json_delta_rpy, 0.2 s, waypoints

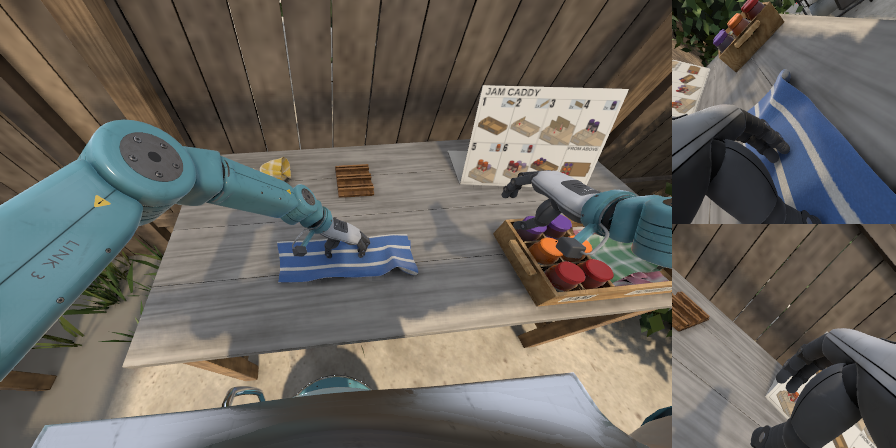R 418 -392 1023, 34 0 -94, 94 1 34, 51, tips 15 14 125, 21 80 125, 4 79 125. L 461 -59 816, 0 -2 -100, -1 100 -2, 70, tips 15 -4 125, 21 -89 126, 4 -89 126. Base. Camera 129 -6 1394, 60 -5 -80, -8 -100 0

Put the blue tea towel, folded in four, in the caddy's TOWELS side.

{"right": {"position": {"x": 0.3, "y": -0.1, "z": -0.2}, "thumb": {"thumb_x": 0.1, "thumb_y": 0.0, "thumb_z": 0.0}, "index": {"index_x": -0.6, "index_y": 0.7, "index_z": -0.1}, "middle": {"middle_x": -0.1, "middle_y": 0.3, "middle_z": -0.5}}, "left": {"position": {"x": 0.0, "y": 0.3, "z": -2.3}, "grip": 0.67, "thumb": {"thumb_x": 1.0, "thumb_y": -6.9, "thumb_z": 0.0}, "index": {"index_x": 0.0, "index_y": 3.0, "index_z": 0.0}, "middle": {"middle_x": 0.0, "middle_y": 2.1, "middle_z": 0.0}}}
